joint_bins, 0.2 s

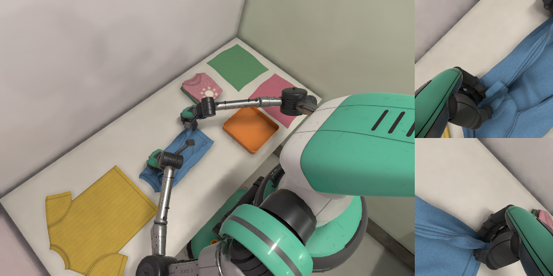R joints 52 29 -67 91 32 -73 53, 519 -71 26, -18 -2 -98, 98 7 -18, 21, tips 15 29 124, 21 65 125, 4 65 125, -13 65 122, -28 67 109. L joints 34 42 -52 111 27 -77 53, 452 141 31, -18 0 -98, -98 0 18, 13, tips 16 -35 123, 21 -62 125, 4 -64 125, -12 -60 122, -28 -62 110. Torso joints 276. Base. Camera 140 344 992, 26 -39 -88, -71 -69 10

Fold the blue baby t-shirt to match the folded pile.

125 131 127 135 126 126 132 57 128 128 128 128 128 128 128 128 128 128 128 128 128 128 128 124 132 128 136 126 127 132 33 128 129 129 128 128 128 128 129 128 128 129 128 128 128 128 128 128 128 128
